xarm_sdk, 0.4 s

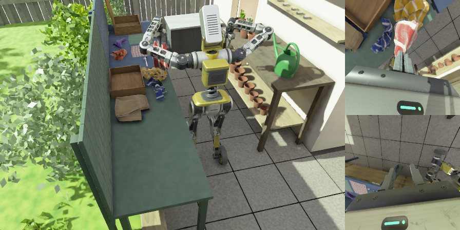R 385 -251 1135, 26 -1 -97, -91 -34 -24, 40. L 420 335 1171, 0 0 -100, 58 -82 0, 4. Base. Camera -1539 555 2112, 74 -12 -66, -18 -98 -3
right.set_servo_cartesian([384.9, -251.0, 1134.7, -166.0, -5.4, -70.9])
right.set_gripper_position(310)
left.set_servo_cartesian([420.1, 334.6, 1171.1, -179.9, -0.2, 35.1])
left.set_gripper_position(29)
base.move(0.0, 0.0, 0.0)

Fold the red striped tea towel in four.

right.set_servo_cartesian([384.7, -251.1, 1134.8, -166.0, -5.4, -70.9])
left.set_servo_cartesian([419.9, 334.4, 1171.3, -179.9, -0.2, 35.1])
left.set_gripper_position(47)
base.move(110.7, 0.8, 0.4)
